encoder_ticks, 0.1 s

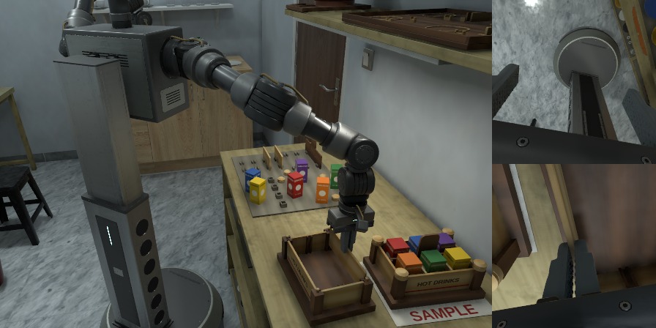R joints 99 122 -128 62 -61 9 -9, -45 -795 114, 0 0 -100, -67 74 0, 5. L joints 136 29 -111 144 -59 25 -155, 338 189 421, 0 0 -100, 0 -100 0, 110. Torso joints 868. Base. Camera -850 -935 770, 78 43 -46, 47 -88 -2
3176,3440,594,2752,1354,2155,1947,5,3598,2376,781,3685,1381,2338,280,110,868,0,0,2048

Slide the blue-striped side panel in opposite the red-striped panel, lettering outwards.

3216,3433,542,2726,1376,2156,1940,0,3598,2376,781,3686,1381,2337,280,110,868,0,0,2048
